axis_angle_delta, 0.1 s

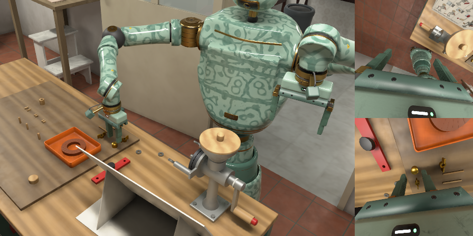R 484 -346 61, 1 3 -100, -26 -97 -3, 40. L 528 266 379, 0 0 -100, 0 -100 0, 110. Base. Camera 1316 300 879, -74 -35 -57, -45 89 4

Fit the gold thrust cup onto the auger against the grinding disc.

right position: 0.0 0.0 -0.3; rotation: -0.98 0.22 0.01 1.7
left position: 0.0 0.0 0.0
base: 0.0 0.0 0.0
